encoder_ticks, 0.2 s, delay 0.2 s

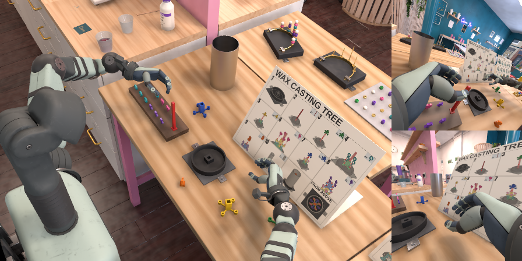R joints 89 27 60 70 -20 -22 -32, 618 20 77, -16 84 -53, 87 37 33, 28, tips 13 19 104, 18 60 105, 3 59 105, -10 60 102. L joints 131 62 -9 72 -70 -41 24, 501 384 172, 0 -96 -27, -100 1 0, 28, tips 13 -19 104, 18 -60 105, 3 -59 105, -10 -60 102. Torso joints 683. Base. Camera 65 -477 1093, 36 54 -76, 84 -54 1
3058,2354,2727,2839,1823,1797,1686,28,13,19,104,18,60,105,3,59,105,-10,60,102,3544,2759,1949,2862,1252,1580,2326,28,13,-19,104,18,-60,105,3,-59,105,-10,-60,102,683,0,0,2048

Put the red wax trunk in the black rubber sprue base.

3047,2349,2731,2828,1816,1793,1688,28,13,18,104,18,59,105,3,59,105,-10,60,102,3151,2832,2399,2719,1195,1519,2451,28,13,-18,104,18,-60,105,3,-59,105,-10,-60,102,683,0,0,2048
